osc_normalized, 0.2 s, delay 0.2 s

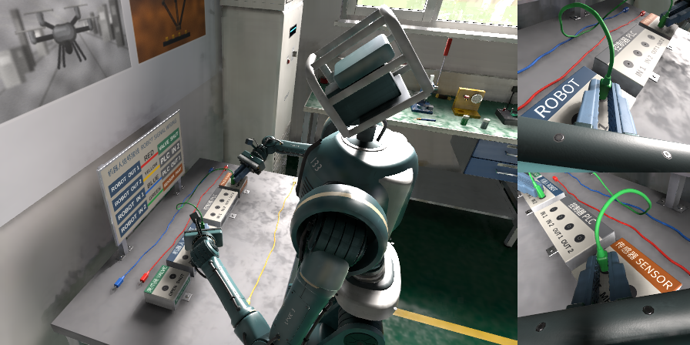R 456 -323 867, 44 79 -41, 88 -48 2, 12. L 455 -18 865, 43 -82 -39, -88 -47 0, 12. Base. Camera 74 714 1624, 22 -81 -55, -95 -29 5

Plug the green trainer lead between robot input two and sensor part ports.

[0.001, 0.002, -0.018, 0.000, 0.000, 0.000, 1.00, 0.000, 0.004, -0.019, 0.000, 0.000, 0.000, 0.99, 0.000, 0.000, 0.000]
